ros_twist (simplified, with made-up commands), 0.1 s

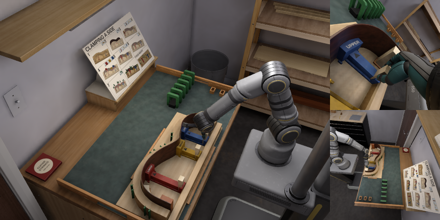R 354 18 82, -1 1 -100, 0 -100 -1, 10, tips 12 24 104, 13 55 105, 5 38 53. Base. Camera 125 910 1105, 31 -65 -69, -90 -44 1

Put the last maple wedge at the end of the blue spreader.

twist: {linear: {x: -0.002, y: 0.007, z: 0.001}, angular: {x: -0.03, y: 0.00, z: 0.08}}
gripper: {position: 0.011}
thumb: {thumb_x: 0.000, thumb_y: 0.000, thumb_z: 0.000}
index: {index_x: -0.001, index_y: 0.014, index_z: 0.001}
middle: {middle_x: 0.000, middle_y: 0.000, middle_z: 0.000}
cmd_vel: {linear: {x: 0.000, y: 0.000}, angular: {z: 0.00}}
